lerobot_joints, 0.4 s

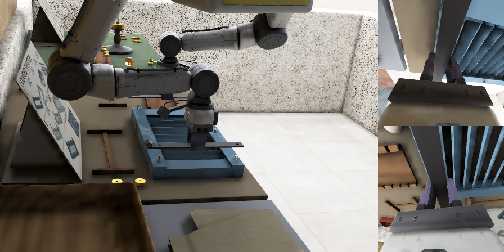R joints 40 23 -76 88 44 -80 -9, 438 -83 897, 0 0 -100, -95 33 0, 27. L joints 21 24 -110 123 12 -94 0, 51 50 898, 0 0 -100, 95 -33 0, 27. Torso joints 558. Base. Camera -941 766 1412, 77 -53 -36, -54 -84 9
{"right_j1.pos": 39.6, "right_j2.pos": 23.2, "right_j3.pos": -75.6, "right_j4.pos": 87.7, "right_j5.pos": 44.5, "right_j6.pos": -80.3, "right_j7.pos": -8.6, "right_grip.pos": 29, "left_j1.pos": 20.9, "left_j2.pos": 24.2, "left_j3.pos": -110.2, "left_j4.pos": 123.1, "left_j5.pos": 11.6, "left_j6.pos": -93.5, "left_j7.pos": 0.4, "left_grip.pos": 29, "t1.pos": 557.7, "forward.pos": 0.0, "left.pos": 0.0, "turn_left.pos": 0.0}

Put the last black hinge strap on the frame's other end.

{"right_j1.pos": 39.7, "right_j2.pos": 23.2, "right_j3.pos": -75.5, "right_j4.pos": 87.7, "right_j5.pos": 44.6, "right_j6.pos": -80.3, "right_j7.pos": -8.6, "right_grip.pos": 0, "left_j1.pos": 21.0, "left_j2.pos": 24.2, "left_j3.pos": -110.1, "left_j4.pos": 123.2, "left_j5.pos": 11.8, "left_j6.pos": -93.6, "left_j7.pos": 0.3, "left_grip.pos": 0, "t1.pos": 557.9, "forward.pos": 1.9, "left.pos": -0.6, "turn_left.pos": 0.0}
